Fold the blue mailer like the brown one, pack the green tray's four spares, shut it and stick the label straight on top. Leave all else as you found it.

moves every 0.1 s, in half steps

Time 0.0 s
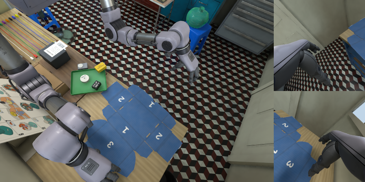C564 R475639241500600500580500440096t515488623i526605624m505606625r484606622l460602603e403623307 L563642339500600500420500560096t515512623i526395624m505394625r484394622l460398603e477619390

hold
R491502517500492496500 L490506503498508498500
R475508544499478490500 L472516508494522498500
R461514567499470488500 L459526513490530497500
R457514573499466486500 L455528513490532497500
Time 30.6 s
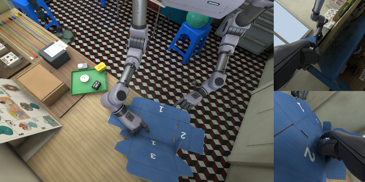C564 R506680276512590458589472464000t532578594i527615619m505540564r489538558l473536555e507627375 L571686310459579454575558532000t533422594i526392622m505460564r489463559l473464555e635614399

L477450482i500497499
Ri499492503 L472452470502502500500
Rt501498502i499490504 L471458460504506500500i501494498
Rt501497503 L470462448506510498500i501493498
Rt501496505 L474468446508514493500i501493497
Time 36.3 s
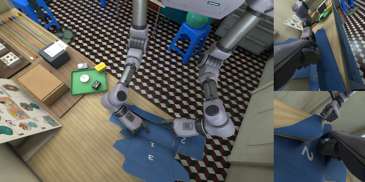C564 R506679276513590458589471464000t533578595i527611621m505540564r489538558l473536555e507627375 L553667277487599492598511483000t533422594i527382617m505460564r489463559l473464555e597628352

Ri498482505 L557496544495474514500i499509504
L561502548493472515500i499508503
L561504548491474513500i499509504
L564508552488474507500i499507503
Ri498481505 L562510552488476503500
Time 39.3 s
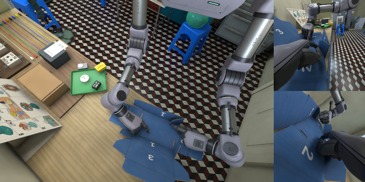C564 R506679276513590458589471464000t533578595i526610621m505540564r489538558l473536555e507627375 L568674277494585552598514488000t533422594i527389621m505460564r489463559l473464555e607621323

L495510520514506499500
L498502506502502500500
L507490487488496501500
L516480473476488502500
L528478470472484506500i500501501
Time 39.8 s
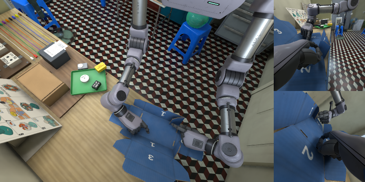C564 R506679276513590458589471464000t533578595i526610621m505540564r489538558l473536555e507627375 L568673276494587550598514488000t533422594i527389621m505460564r489463559l473464555e608621324

L536484475472484508500
L541488481470486508500
L541490485468488506500i500501500
L544490495468490506500
L544484505470492506500
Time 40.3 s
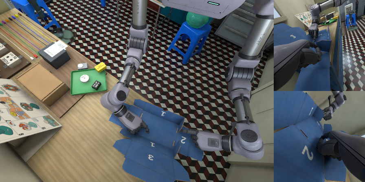C564 R506679276513590458589471464000t533578595i526610621m505540564r489538558l473536555e507627375 L578669269483596523598518496000t533422594i526390622m505460564r489463559l473464555e625623333

L542462525470494504500
L529440544472496504500
L500440554480496503500
L475456548488498503500
L474476530
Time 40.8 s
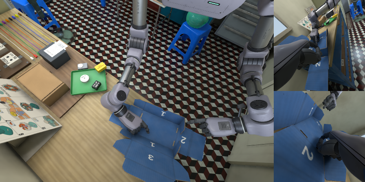C564 R506679276513590458589471464000t533578595i526610621m505540564r489538558l473536555e507627375 L582657278480598501598520496000t533422594i526390621m505460564r489463559l473464555e641622349

hold
hold
hold
hold
hold
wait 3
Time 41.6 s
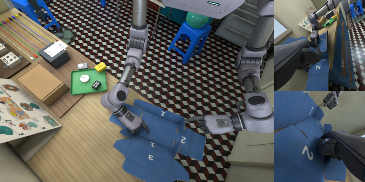C564 R506679276513590458589471464000t533578595i526610621m505540564r489538558l473536555e507627375 L580656279480598501598520496000t533422594i526390621m505460564r489463559l473464555e641622350

L502514498
L504528496
L504530498
L500524498
L495516490
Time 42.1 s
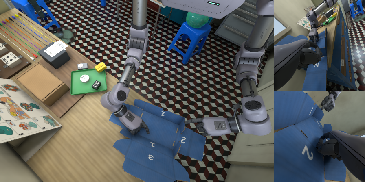C564 R506679276513590458589471464000t533578595i526610621m505540564r489538558l473536555e507627375 L580661278479598501598521496000t533422594i527389621m505460564r489463559l473464555e639623350

L491510481
L492510478
L491510481
L493512484i500503501
L493514486
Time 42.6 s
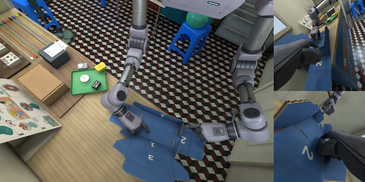C564 R506679276513590458589471464000t533578595i526610621m505540564r489538558l473536555e507627375 L578663272479598501598521496000t533422594i527388620m505460564r489463559l473464555e634624345

L497516492i500504502
L502518498
L504516502i499506502
L504514504i499507503
hold
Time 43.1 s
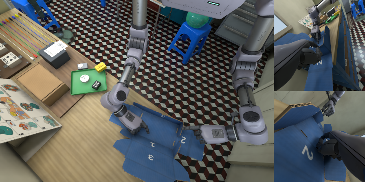C564 R506679276513590458589471464000t533578595i526610621m505540564r489538558l473536555e507627375 L578665271478597501597523496000t533422594i527383618m505460564r489463559l473464555e633624344

Li499509504
R499510508503502508500 Li499510504
R499480508505508508500 Li499511504
R490446507507516508500 Li499512505
R458438505512516503500i499489502 Li499513505
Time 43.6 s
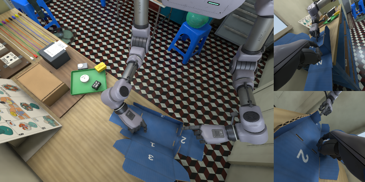C564 R505672277508591460586474457000t533578595i525595625m505540564r489538558l473536555e510627377 L578665271477597501597523496000t533422594i527383618m505460564r489463559l473464555e633624344

R426448505520510499500i501507498 Li499514505
R400466507526504498500i501514496 Li498515505
R392474508528502496500 Li498518506
R392482510530502496500i501508498 Li498517506
R394486507530500496500 Li498515505
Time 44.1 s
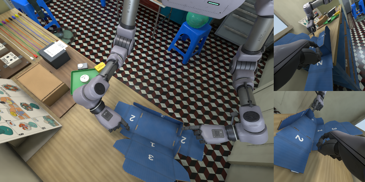C564 R479665279510598482584482449000t533578595i526609622m505540564r489538558l473536555e488625372 L577664271477597501597523496000t533422594i527386619m505460564r489463559l473464555e633624344

R410504496524494496500 L504512504i498516505
R427526481518488497500 Li498517506
R454550467510484499500
R483556457502480500500 Li498517506
R519544459500482500500 Li498519506
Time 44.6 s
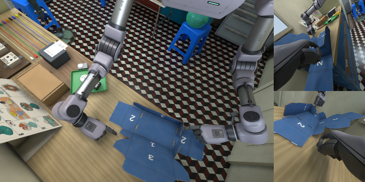C564 R466674272513599494590485459000t533578595i526610622m505540564r489538558l473536555e475613353 L577664271476597501597524496000t533422594i527387620m505460564r489463559l473464555e633624344

R540522465
R540508499500498498500
R529502540498506494500 Li498519505
R520494563495516490500
R524486562493526488500
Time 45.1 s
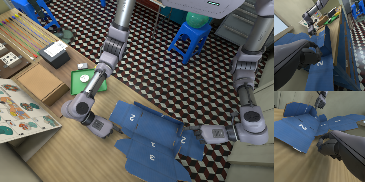C564 R474674277517598491587480455000t533578595i526609622m505540564r489538558l473536555e479617357 L577664271476597501597524496000t533422594i526390621m505460564r489463559l473464555e633624343

R532484554493530488500 Li498518504
R535486548493532488500i500501499
R539488541491534489500 Li498517504
R543490537491536489500
R550496529491534489500 Li498516504
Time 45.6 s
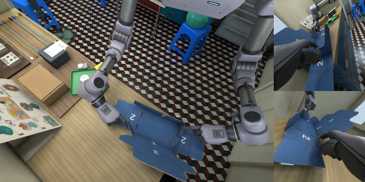C564 R484670287522595478567469433000t533578595i526610621m505540564r489538558l473536555e485627383 L577664270476597501597524496000t533422594i526392622m505460564r489463559l473464555e633624343

R556500520491532491500
R559504512489530493500
R560508504489530493500i500501500
R560516492489526493500i500501500
R559522482492524495500 Li498515504
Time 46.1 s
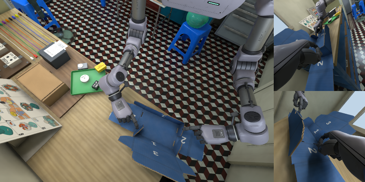C564 R498672286521591464545458421000t533578595i526609622m505540564r489538558l473536555e506629395 L577664270476597501597524496000t533422594i526392622m505460564r489463559l473464555e633624343

R546524477494520496500i500503499
R536526473498516498500
R522526472498512500500 Li499515505
R514522475500508502500
R509514487500506502500
